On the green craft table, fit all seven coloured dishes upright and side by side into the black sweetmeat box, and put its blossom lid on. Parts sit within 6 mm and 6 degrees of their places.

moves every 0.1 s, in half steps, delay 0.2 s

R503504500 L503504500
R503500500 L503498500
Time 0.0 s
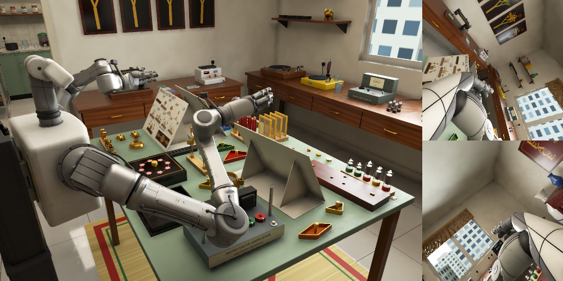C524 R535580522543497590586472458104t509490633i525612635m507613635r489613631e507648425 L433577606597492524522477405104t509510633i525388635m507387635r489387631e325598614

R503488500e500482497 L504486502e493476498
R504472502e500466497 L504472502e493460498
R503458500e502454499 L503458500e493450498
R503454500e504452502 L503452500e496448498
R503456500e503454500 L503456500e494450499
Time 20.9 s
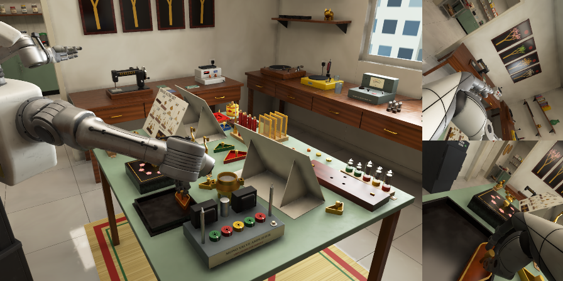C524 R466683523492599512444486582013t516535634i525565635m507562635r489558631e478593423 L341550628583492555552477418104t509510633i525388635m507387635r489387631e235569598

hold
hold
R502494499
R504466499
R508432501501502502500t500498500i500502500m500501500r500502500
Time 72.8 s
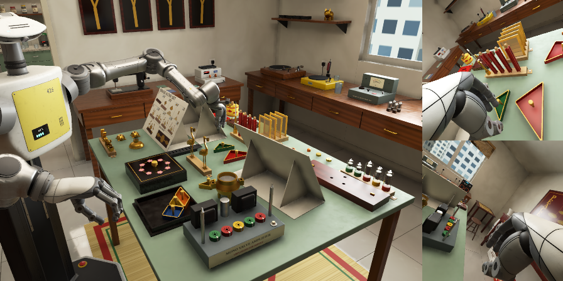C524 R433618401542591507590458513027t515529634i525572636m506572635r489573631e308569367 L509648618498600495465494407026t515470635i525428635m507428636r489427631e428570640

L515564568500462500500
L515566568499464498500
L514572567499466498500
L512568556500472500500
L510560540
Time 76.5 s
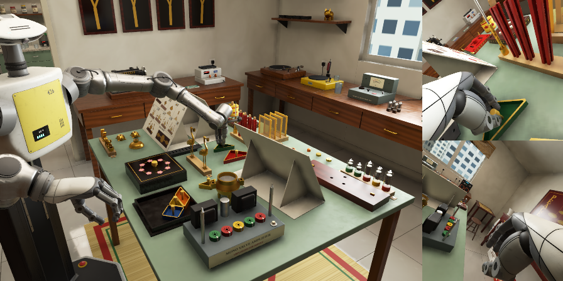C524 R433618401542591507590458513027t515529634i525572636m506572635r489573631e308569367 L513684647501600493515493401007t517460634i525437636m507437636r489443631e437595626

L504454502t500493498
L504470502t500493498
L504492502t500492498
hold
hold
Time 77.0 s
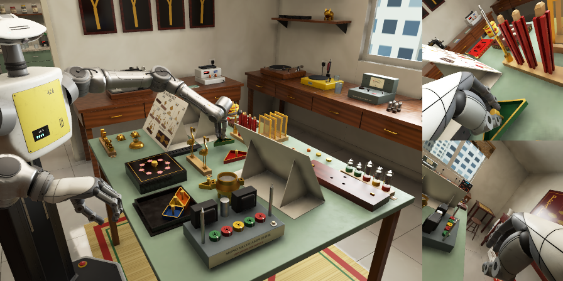C524 R432618401542591507590458513027t515529634i525572636m506572635r489573631e308569367 L513675647501600493515493401007t517460634i525437636m507437635r489443631e435589630

L500476487500504500500t500492498i499504499
L495448474500508500500t500494498m500503499e486444528
L490424463500518500500t500494498
L488414454500526500500t500494498
L488408450498530501500t500493498
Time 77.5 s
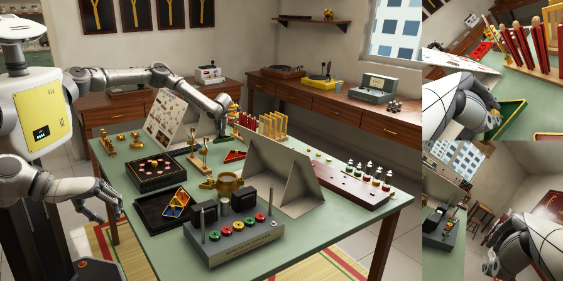C524 R433618401542591507590458513027t515529634i525572636m506572635r489573631e308569367 L512668643501600494510494401008t517461635i525437636m507437636r489443631e434584633

L486410448498532501500t500493498
L487410445498534501500
L486412443500536503500t500494498
L484418435500536503500e478448514
L482424429498536501500
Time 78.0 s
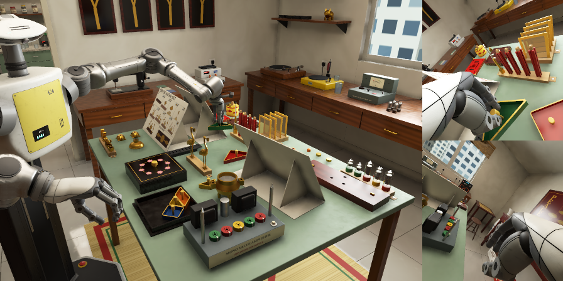C524 R433618401542591507590458513027t515529634i525572636m506572635r489573631e308569367 L508643629499600494481494402008t517461635i525437636m507437636r489443631e426569642

L482432421498538501500t500494499i500503499
L480442415498538501500t500494499
L479454411498538501500t500494499
L480464408500538500500t500494498
L477476405501538502500e513482483
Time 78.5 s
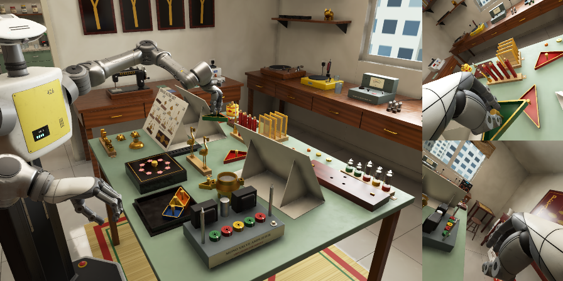C524 R433618401542591507590458513027t515529634i525572636m506572635r489573631e308569367 L502624608497600495450494414008t517461635i525437636m507437636r489443631e422559644

L476484403500538503500
L478490402498538501500
L478498402498538501500
L477506405498538501500
L477510405498538501500
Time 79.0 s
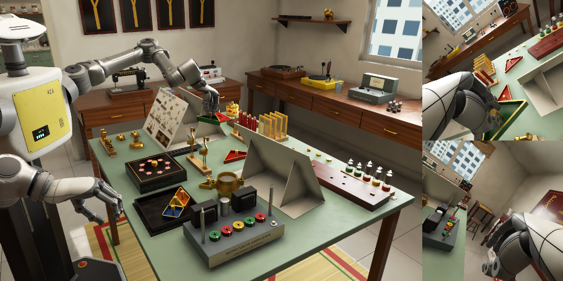C524 R433618401542591507590458513027t515529634i525572636m506572635r489573631e308569367 L496618582496600497423495436008t517461634i525437636m507437636r489443631e425556641

L479514404498538501500e533502461
L479518404498538501500e533502461
L477524405498538501500
L477530405497538500500
L478536407497538500500
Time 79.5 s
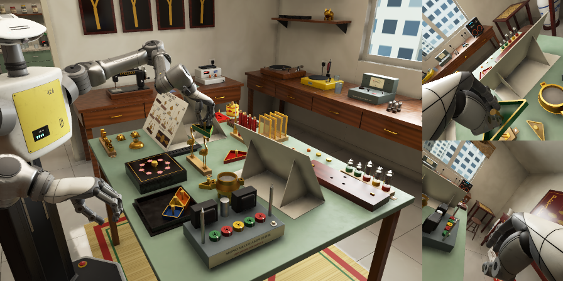C524 R433618401542591507590458513027t515529634i525572636m506572635r489573631e308569367 L489621556494600499406494467008t517461634i525437636m507437636r489443631e432558633

L477544408498538501500
L476552411500536500500e537526443
L477560412499536498500
L479568418497536500500
L481576427498536501500
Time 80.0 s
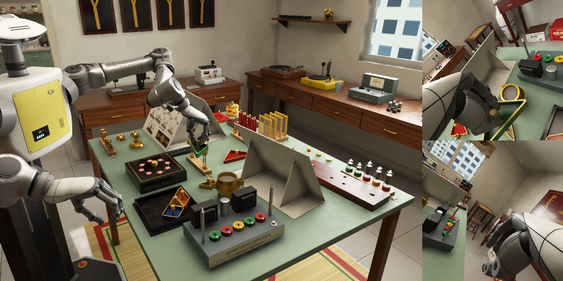C524 R433618401542591507590458513027t515529634i525572636m506572635r489573631e308569367 L482631531495600501400495501008t517461634i525437636m507437636r489443631e441565621

L483586433498536501500
L484588435497534500500e519558451
L486592441497532500500e516556448
L486594448497530500500
L489592458497526500500
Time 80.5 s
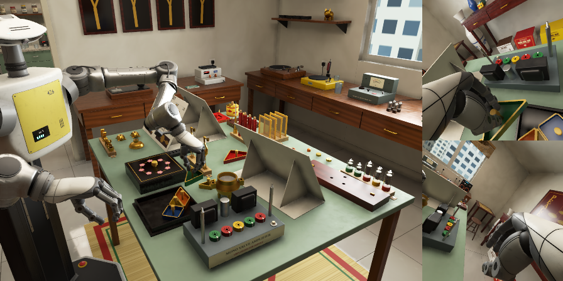C524 R433618401542591507590458513027t515529634i525572636m506572635r489573631e308569367 L477652511495600502406494534008t517461634i525437636m507437636r489443631e448579609

L493588470500522500500
L498572484500514500500
L501556494
L503532500e500516487
hold
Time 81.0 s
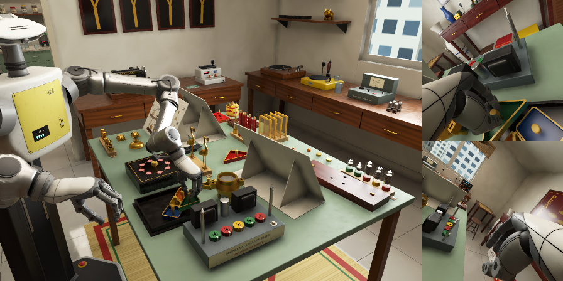C524 R433618401542591507590458513027t515529634i525572636m506572635r489573631e308569367 L474671502495600503414494551008t517461634i525437636m507437636r489443631e449594600

hold
L504502502
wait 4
L501500502
hold
hold
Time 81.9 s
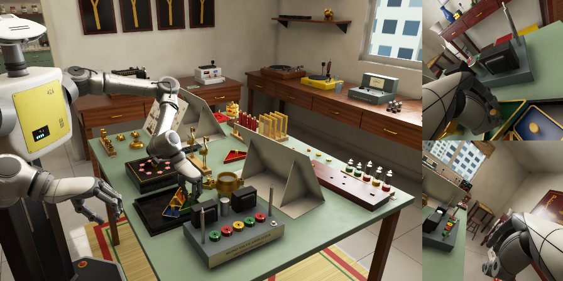C524 R433618401542591507590458513027t515529634i525572636m506572635r489573631e308569367 L474675502495600503414495551008t517461634i525437636m507437636r489443631e449596600

Li499504499
L503504500499500498500
L504504499
L504508499497498500500
L503514500
L501522502
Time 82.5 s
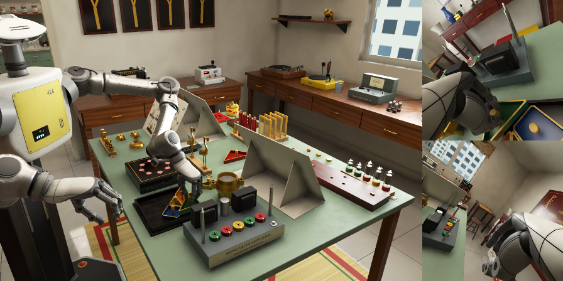C524 R433618401542591507590458513027t515529634i525572636m506572635r489573631e308569367 L474675502496600502414495551008t517461634i525437636m507437636r489443631e448596600

L501522502
L503522500
L503520500
L501520502
L502520503
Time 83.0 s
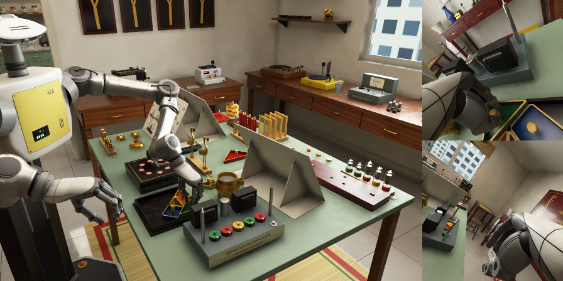C524 R433618401542591507590458513027t515529634i525572636m506572635r489573631e308569367 L474679502496600501414496550008t517461634i525437636m507437636r489443631e448600600

L504516502
L503508500
hold
hold
Lt501497499i500502499m500501499
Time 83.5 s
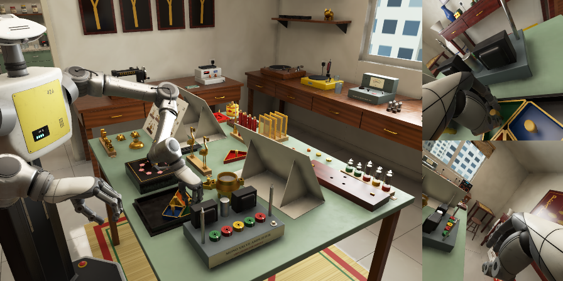C524 R433618401542591507590458513027t515529634i525572636m506572635r489573631e308569367 L474683502496600501414496550008t517461635i525438636m507438635r489443631e447602599

Lt500500501i500499500m500500501
Lt500501500m500499500r500499500
Li500499500m500499500
Lt500501499i500499500m500499499r500498500
Li500498500m500498500r500498500
Lt499505500i500495500m500495500r500494500
Lt499506500i500494500m500494500r500491500
Lt499505500r500491500
Lt500502500r500493500
